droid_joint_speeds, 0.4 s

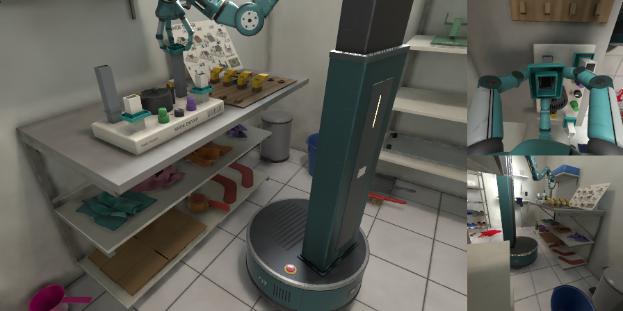R joints -53 31 97 -44 -104 -134, 430 312 1033, 8 -7 -99, -96 25 -9, 62, tips 0 -38 152, 37 21 152, -33 19 152. Torso joints 761. Base. Camera -526 814 1199, 68 -53 -50, -63 -78 -2

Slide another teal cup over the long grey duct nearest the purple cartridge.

[0.11, 0.05, -0.08, 0.19, -0.03, -0.02, 0.68, 0.000, 0.000, 0.000, 0.000, 0.000, 0.000, 0.000, 0.000, 0.000, 0.000, 0.000, 0.000, 0.000]
